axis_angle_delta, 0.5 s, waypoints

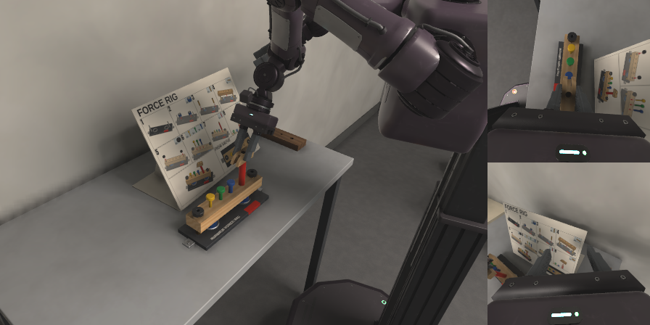R 523 -218 319, 77 28 -57, 34 -94 0, 70. L 442 102 169, 13 46 -88, 96 -27 0, 25. Base. Camera 165 864 684, 28 -78 -55, -93 -37 5

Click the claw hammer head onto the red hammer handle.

right position: 0.1 0.0 0.0; rotation: -0.43 0.90 0.02 0.1
left position: 0.1 0.0 -0.5; rotation: 0.95 0.03 0.32 0.3; gripper: 0.1
base: 0.0 0.0 0.0
